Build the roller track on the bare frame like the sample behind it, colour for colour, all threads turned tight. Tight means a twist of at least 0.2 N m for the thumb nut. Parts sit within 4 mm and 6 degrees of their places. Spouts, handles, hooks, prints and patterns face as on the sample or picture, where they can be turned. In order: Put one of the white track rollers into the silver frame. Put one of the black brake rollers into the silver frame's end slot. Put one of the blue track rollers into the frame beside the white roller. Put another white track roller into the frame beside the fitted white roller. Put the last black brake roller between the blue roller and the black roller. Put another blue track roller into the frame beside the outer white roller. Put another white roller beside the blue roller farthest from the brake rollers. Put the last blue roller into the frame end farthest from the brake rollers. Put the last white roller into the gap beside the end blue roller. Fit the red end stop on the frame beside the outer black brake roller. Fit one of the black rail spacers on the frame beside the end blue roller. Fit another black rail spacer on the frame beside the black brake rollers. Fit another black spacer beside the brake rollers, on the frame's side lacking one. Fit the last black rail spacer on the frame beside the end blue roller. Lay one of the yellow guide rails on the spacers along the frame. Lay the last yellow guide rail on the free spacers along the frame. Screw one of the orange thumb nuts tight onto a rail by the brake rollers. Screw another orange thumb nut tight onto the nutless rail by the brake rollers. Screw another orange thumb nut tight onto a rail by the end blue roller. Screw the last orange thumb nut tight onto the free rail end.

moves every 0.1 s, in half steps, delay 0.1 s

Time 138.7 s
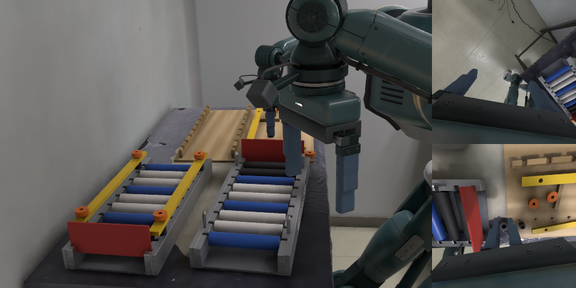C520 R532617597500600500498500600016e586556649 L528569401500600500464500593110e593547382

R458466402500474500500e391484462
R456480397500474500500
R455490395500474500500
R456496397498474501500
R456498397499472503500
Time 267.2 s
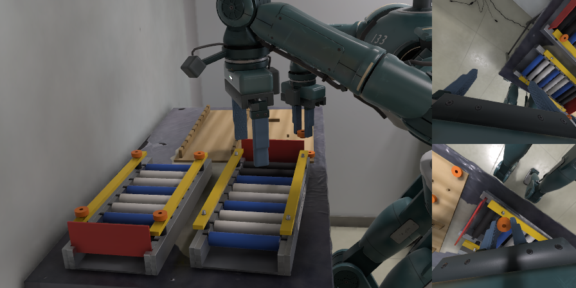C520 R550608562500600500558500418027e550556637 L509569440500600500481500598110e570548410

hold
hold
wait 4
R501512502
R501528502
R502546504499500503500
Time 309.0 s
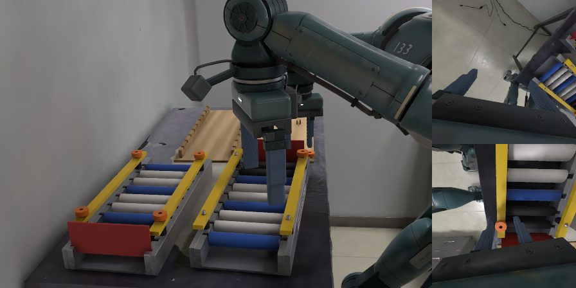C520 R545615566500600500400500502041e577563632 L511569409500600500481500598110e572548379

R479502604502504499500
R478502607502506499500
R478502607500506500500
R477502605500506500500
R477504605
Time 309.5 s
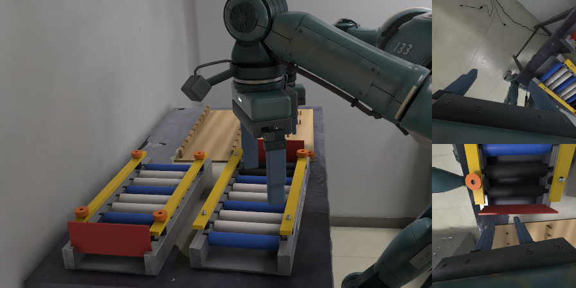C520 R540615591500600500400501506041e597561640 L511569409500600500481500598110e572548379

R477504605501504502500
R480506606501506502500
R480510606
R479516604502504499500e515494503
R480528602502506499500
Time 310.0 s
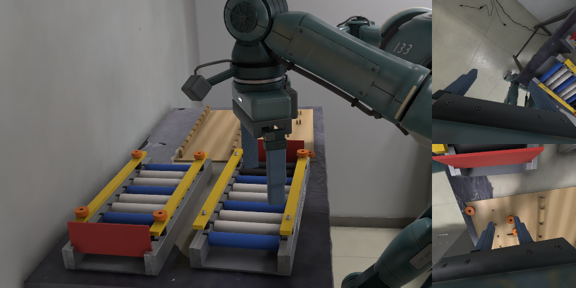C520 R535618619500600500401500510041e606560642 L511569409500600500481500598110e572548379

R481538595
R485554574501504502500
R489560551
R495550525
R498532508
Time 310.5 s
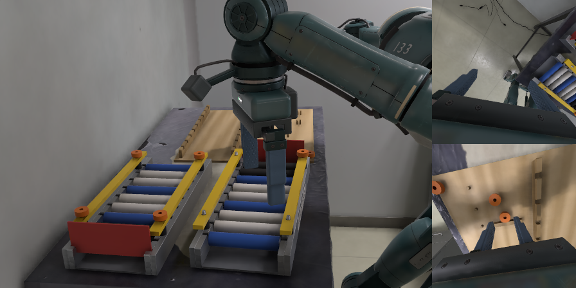C520 R531630636500600500401500513041e605563641 L511569409500600500481500598110e572548379

R500516500
R500506500
hold
R500500500
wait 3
R500506500
R501514502
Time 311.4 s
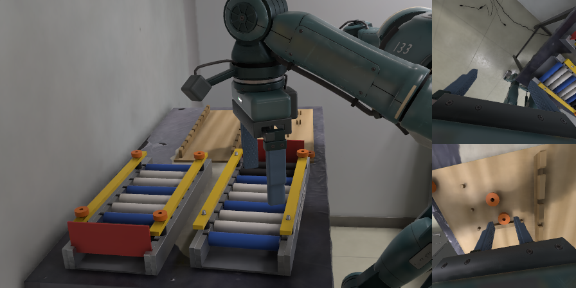C520 R531632636500600500401500513041e605563641 L511569409500600500481500598110e572548379

R501528502499500498500
R501536502
R500532500
R500520500
R500510500
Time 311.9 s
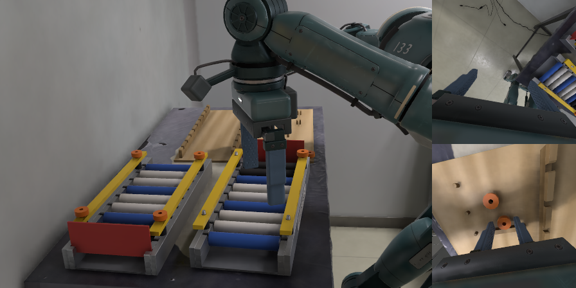C520 R531639637500600500401500513041e603565641 L511569409500600500481500598110e572548379

hold
hold
hold
R500500500500500500482
hold
hold
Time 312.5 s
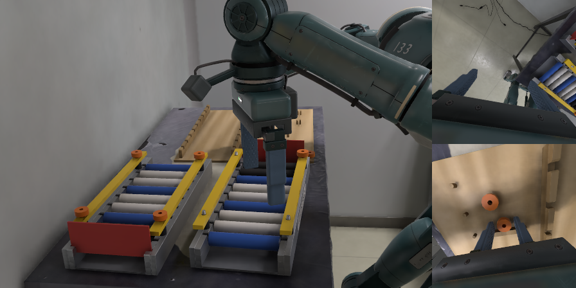C520 R531640637500600500401500513034e603565641 L511569409500600500481500598110e572548379

hold
hold
R500500500500500500492
R500494500
R500482500
R499460498
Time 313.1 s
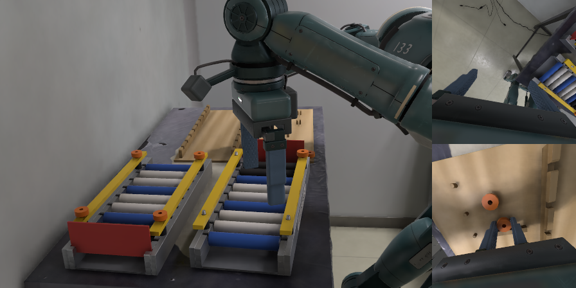C520 R531638637500600500401500513028e604565641 L511569409500600500481500598110e572548379

R498438496
R494418489500498500500
R490404478500496500500
R485404460500494500500
R479412443500492500500e471476497
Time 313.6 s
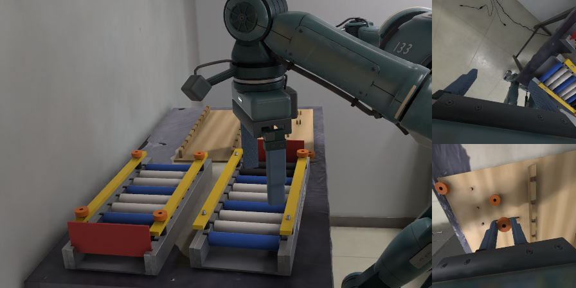C520 R530617632500600500401500511028e604561641 L511569409500600500481500598110e572548379

R472428427500488500500
R467446413500486500500
R464466404500486500500
R462482400500484500500
R463492397500484500500
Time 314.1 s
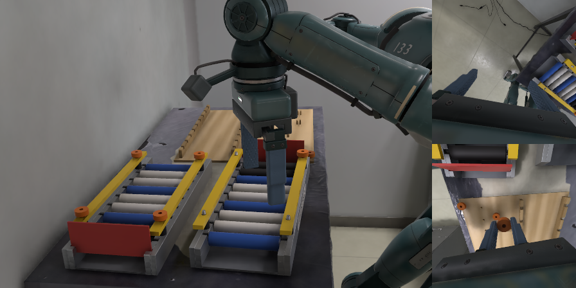C520 R521605609500600500400500498028e590558638 L511569409500600500481500598110e572548379

R463498397500484500500
R463502397501484502500
R462506396499484503500
R465508401498484501500
R469512412498486501500e440496457
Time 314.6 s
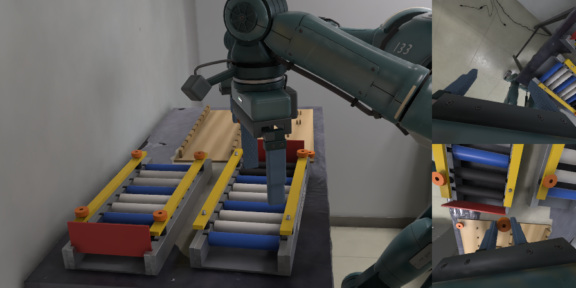C520 R511605583499600500401499484028e571559628 L511569409500600500481500598110e572548379

R477516437500490500500e460500467
R486518466
R495518487500498500500
hold
R500504500
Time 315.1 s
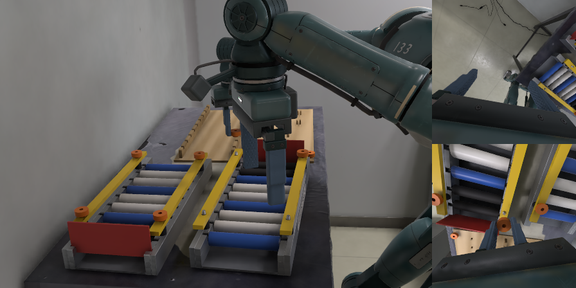C520 R508609573499600500402499479028e565559622 L511569409500600500481500598110e572548379

hold
hold
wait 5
R500512500
R500526500
R500542500
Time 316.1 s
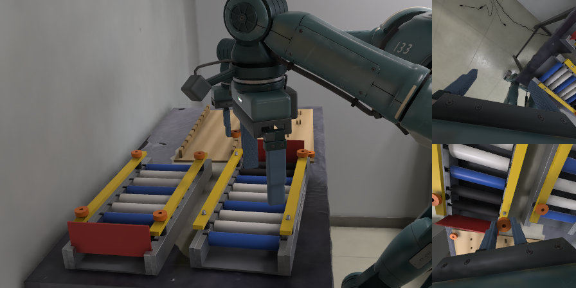C520 R508612574499600500402499479028e565561623 L511569409500600500481500598110e572548379

R499550498497500499500
R499544498
R499528498500506500500
R500512500500536500500
R500504500500570500500
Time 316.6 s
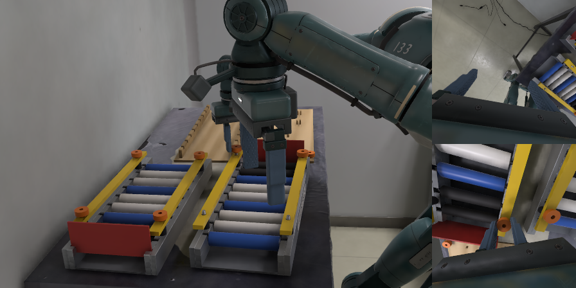C520 R508620573500600500401500483028e565565622 L511569409500600500481500598110e572548379

R500504500500598500500
R500504500500610500500
R500504500500616500500
R500504500500616500500e500502500
R500504500500616500500
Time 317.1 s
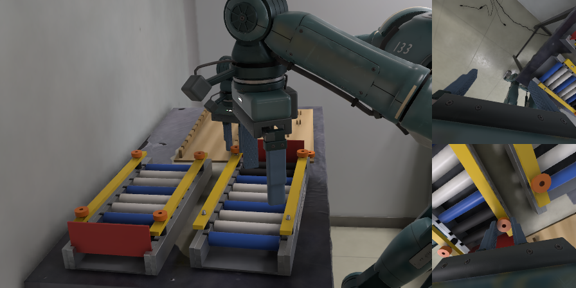C520 R508620573500600499426500567028e565566622 L511569409500600500481500598110e572548379

R500504500500616500500
R502504499500616500500
R502504499500616500500
R502504499500616500500
R502504499500616500500
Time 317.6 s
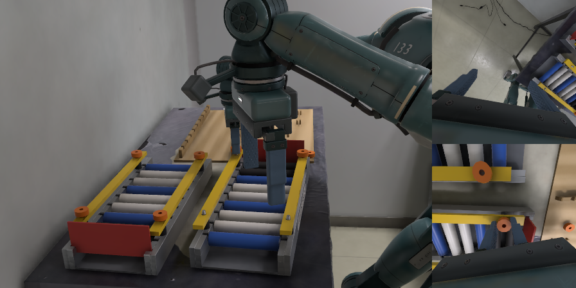C520 R508620574500600499520501598028e565567622 L511569409500600500481500598110e572548379

R502504499500616500500e500500500
R502504499500616500500
R502504499500616500500
R502504499500616500500
R502504499500616500500
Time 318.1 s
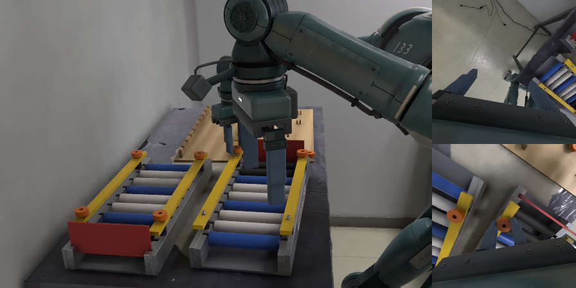C520 R508620574500600499597500523028e565568622 L511569409500600500481500598110e572548379

R502504499500614500500
R501504497500608500500
R501504497500594500500
R501504497500558500500
hold
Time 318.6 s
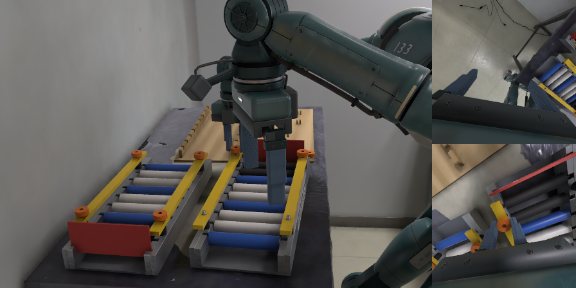C520 R508621574500600499584500445028e566570622 L511569409500600500481500598110e572548379

hold
hold
R500500500
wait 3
R500502500500464500510
R499504498500426500507
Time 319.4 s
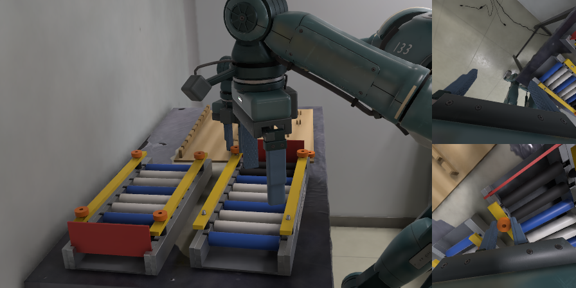C520 R508621574500600499590500457036e566570622 L511569409500600500481500598110e572548379

R499502498500402500500
R500500500500394500500
R500498500500390500500
R500500500500388500500
R500500500500386500500
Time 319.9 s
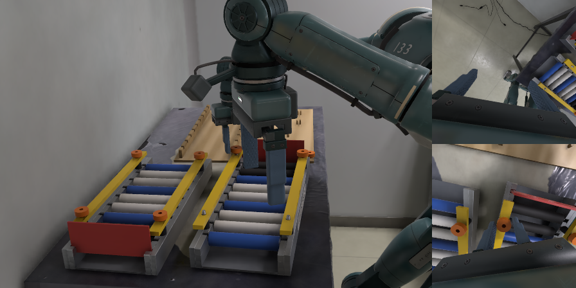C520 R508621574500600499592500540035e565569622 L511569409500600500481500598110e572548379

R500500500500386500500
R500500500500388500500
R500500500500388500500
R500500500500388500500
R500500500500388500500
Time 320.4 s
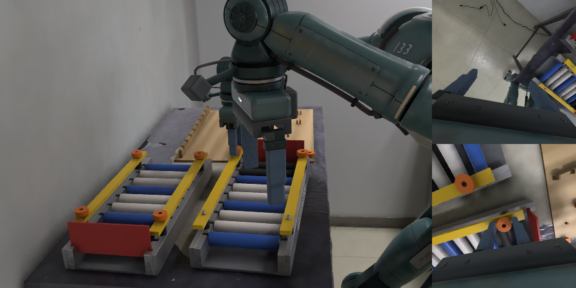C520 R508621574500600500514500599035e565568622 L511569409500600500481500598110e572548379

R500500500500388500500e498486501
R500500500500388500500
R500500500500386500500
R500500500500386500500
R500500500500388500500
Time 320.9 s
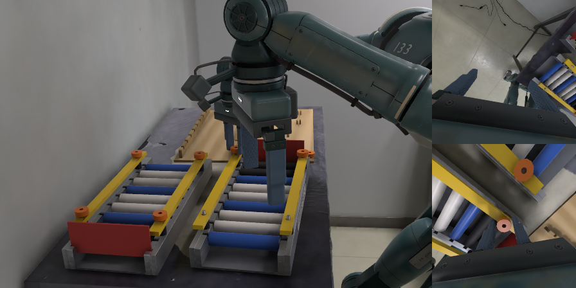C520 R508621573500600500423500564035e565566622 L511569409500600500481500598110e572548379

R500500500500388500500
R500500500500388500500
R500500500500388500500
R500500500500388500500
R500500500500388500500
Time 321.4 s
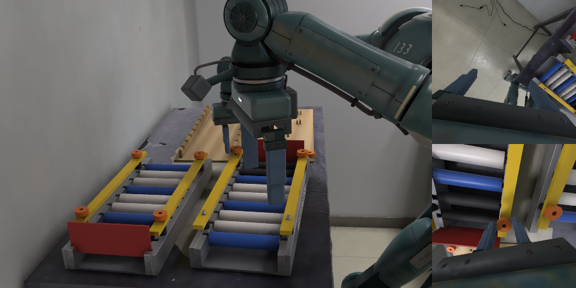C520 R508621573500600500405499469035e565565622 L511569409500600500481500598110e572548379

R500500500500388500500
R500500500500386500500
R500500500500386500500
R500500500502388499500
R500500500502388499500
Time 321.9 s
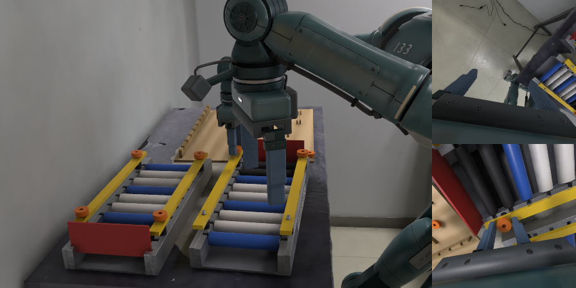C520 R508621574500600499476499403035e565564622 L511569409500600500481500598110e572548379

R500500500500390500500
R500500500500396500500e501492502
R500500500500410500500
R500500500500444500500
R500500500500486500488
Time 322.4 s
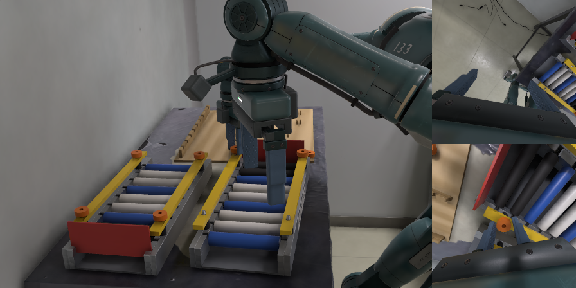C520 R508621573500600499555500417035e565563622 L511569409500600500481500598110e572548379

R500500500500534500500
R500500500500570500500
R500500500500596500500
R500500500500608500500
R500500500500612500494
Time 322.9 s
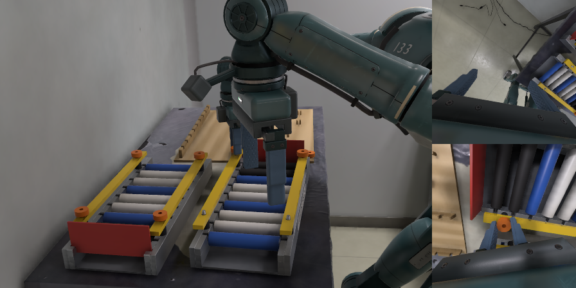C520 R508621574500600500495500400028e565564622 L511569409500600500481500598110e572548379

R500500500500614500500e500500500
R500500500500614500500
R500500500500614500500
R500500500500612500500
R500500500500612500500
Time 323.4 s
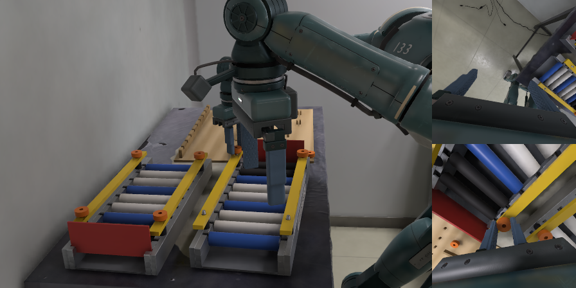C520 R508621574500600500413500451027e565565622 L511569409500600500481500598110e572548379

R500500500498614501500
R500500500498614501500e500500500
R500500500500614500500
R500500500500614500500
R500500500500614500500
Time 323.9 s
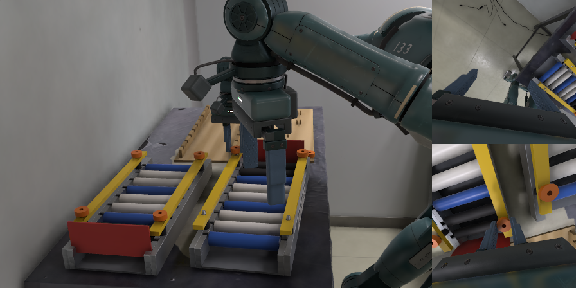C520 R508621574500600499413500549027e565566622 L511569409500600500481500598110e572548379

R500500500500612500500
R500500500500612500500
R500500500500614500500
R500500500500614500500e500502500
R500500500500614500500
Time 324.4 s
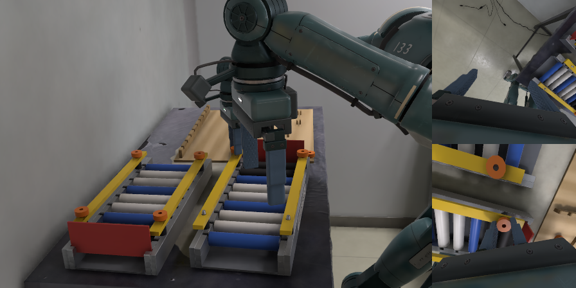C520 R508621574500600499506501600027e565567622 L511569409500600500481500598110e572548379

R500500500500612500500
R502500499500612500500
R502500499500614500500
R502500499500614500500
R500500500500614500500e500500500
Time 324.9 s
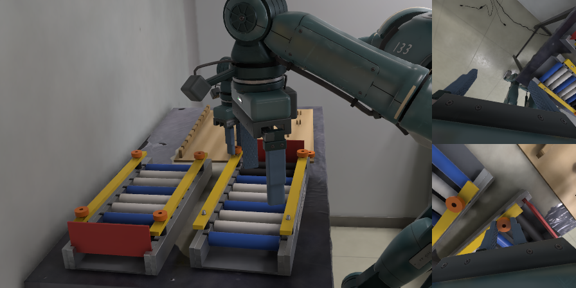C520 R508621574500600499583500556027e565569622 L511569409500600500481500598110e572548379

R500500500500612500500
R500500500500612500500
R502500499500612500500
R502500499500606500500
R502500499500590500500
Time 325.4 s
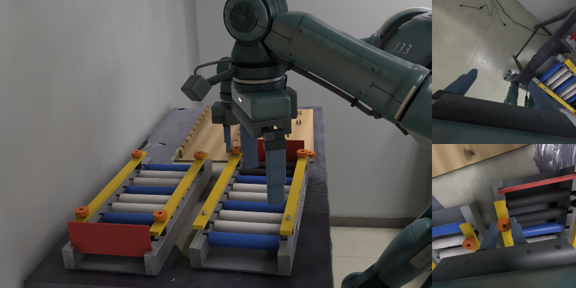C520 R508621574500600499592500461027e566570622 L511569409500600500481500598110e572548379

R500500500500556500500
hold
hold
hold
R500500500500464500510
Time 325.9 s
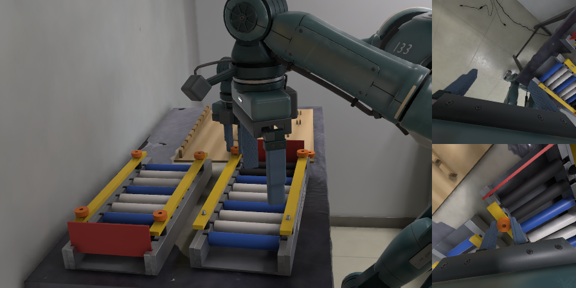C520 R508621574500600499580500439027e566571621 L511569409500600500481500598110e572548379

R500500500500426500508
R500500500500402500500
R500500500500392500500
R500500500500388500500
R500500500500388500500
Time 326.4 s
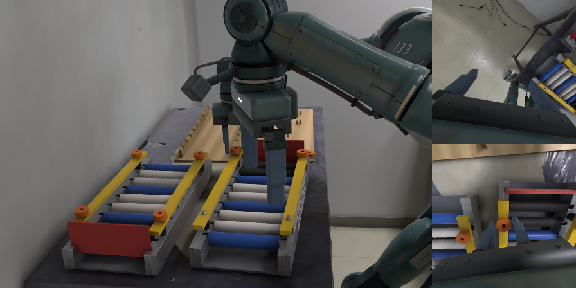C520 R508621573500600499598500519035e565570622 L511569409500600500481500598110e572548379

R500500500500388500500e499484503
R500500500500386500500
R500500500500386500500
R500500500500386500500
R500500500500386500500
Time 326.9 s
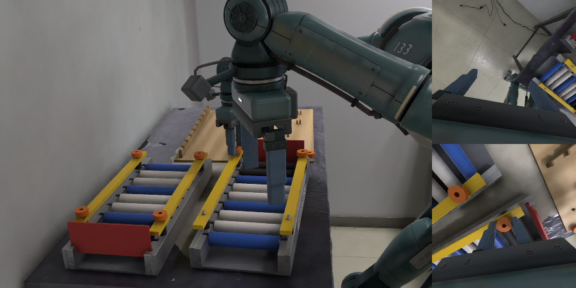C520 R508621573500600500535500594035e565567622 L511569409500600500481500598110e572548379

R500500500500388500500
R500500500500388500500
R500500500500386500500
R500500500500386500500
R500500500500386500500
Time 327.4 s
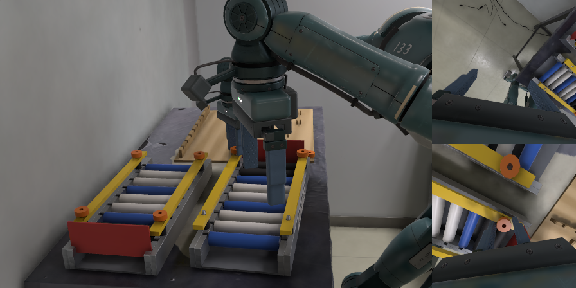C520 R508621574500600500439500579035e565566622 L511569409500600500481500598110e572548379

R500500500500388500500
R500500500500388500500
R500500500500386500500
R500500500500386500500
R500500500499388498500
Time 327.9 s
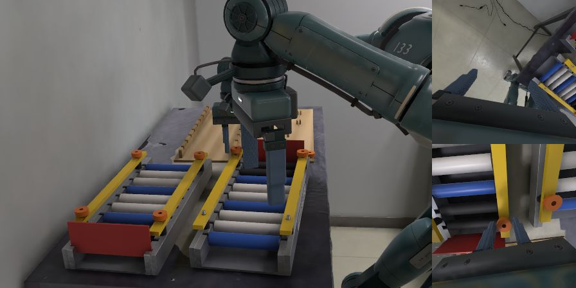C520 R508621573499600500401499489035e565566622 L511569409500600500481500598110e572548379

R500500500500388500500
R500500500500386500500
R500500500500386500500e497488499
R500500500500388500500
R500500500500386500500
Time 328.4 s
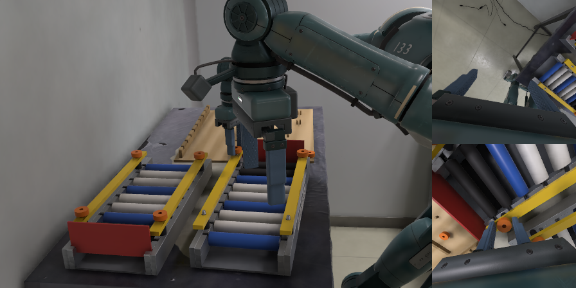C520 R508621573500600499457499410035e565564622 L511569409500600500481500598110e572548379

R500500500502386499500
R500500500502388499500
R500500500500396500500
R500500500500410500500
R500500500500446500500
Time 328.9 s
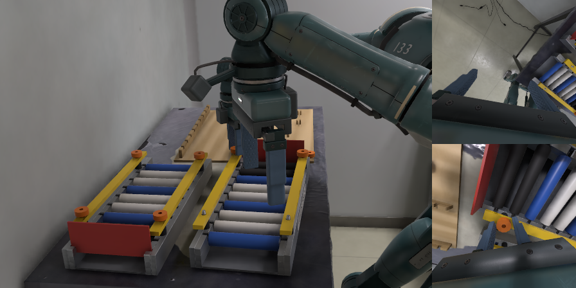C520 R508621574500600499548500412035e565563622 L511569409500600500481500598110e572548379

R500500500500484500488
R500500500500532500500
R500500500500572500500
R500500500500598500500
R500500500500608500500
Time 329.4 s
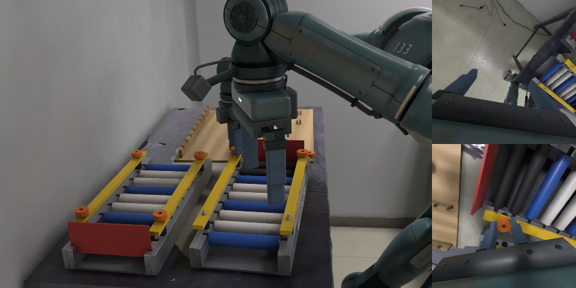C520 R508621574500600500515500401028e565564622 L511569409500600500481500598110e572548379

R500500500500612500493e500500500
R500500500500612500504
R500500500500614500500
R500500500500614500500
R500500500500614500500
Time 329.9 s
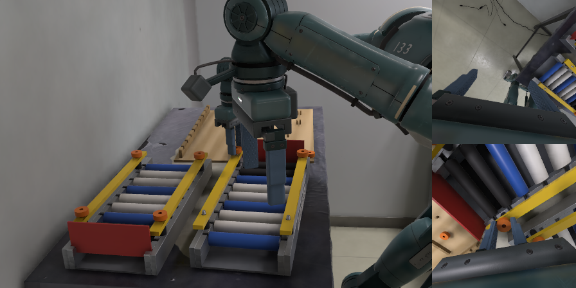C520 R508621574500600499424500435028e565565622 L511569409500600500481500598110e572548379

R500500500500612500500
R500500500500612500500
R500500500500614500500e501496502
R500500500500614500500
R500500500500614500500
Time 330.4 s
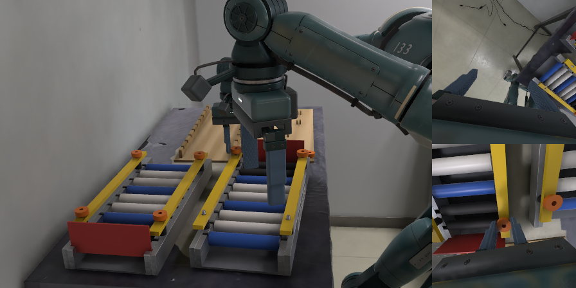C520 R508621574500600499405500530028e565565622 L511569409500600500481500598110e572548379

R500500500500614500500
R500500500500612500500
R500500500500612500500
R500500500500614500500
R500500500500614500500
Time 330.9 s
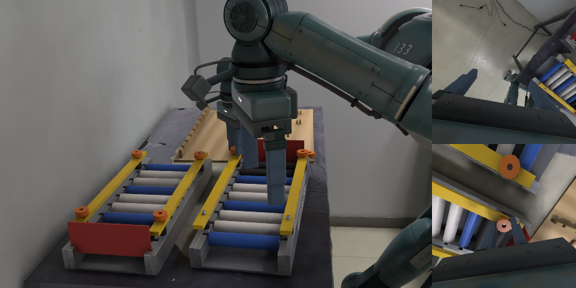C520 R508621574500600499476501597028e565567622 L511569409500600500481500598110e572548379

R500500500500614500500
R500500500500612500500
R500500500500612500500
R500500500500614500500
R500500500500614500500e500500500
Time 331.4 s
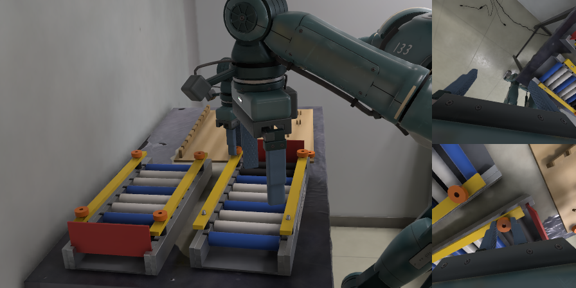C520 R508621574500600499570501572028e565569622 L511569409500600500481500598110e572548379

R500500500500614500500
R500500500500614500500
R500500500500614500500
R500500500500610500500
R502500499500604500500
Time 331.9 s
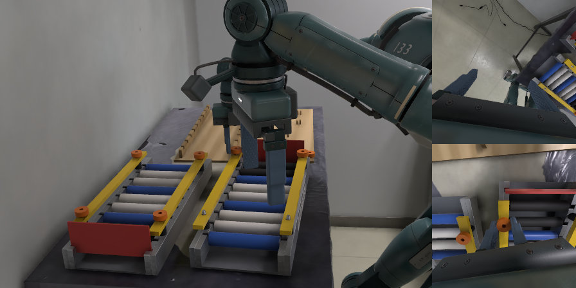C520 R508621574500600500595500469028e566570622 L511569409500600500481500598110e572548379

R500500500500590500500
R500500500500556500500
hold
hold
hold
